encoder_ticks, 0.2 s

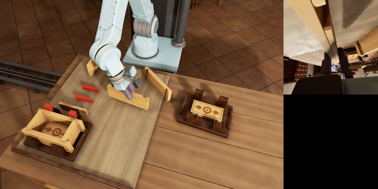R joints 6 25 5 105 13 59 64, 549 63 99, 6 41 -91, -99 17 1, 15. Torso joints 327. Camera 987 227 689, -60 -16 -78, -26 97 0
2115,2328,2107,3245,2199,2723,2773,15,327

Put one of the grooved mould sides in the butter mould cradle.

2062,2308,2109,3219,2180,2747,2835,0,327
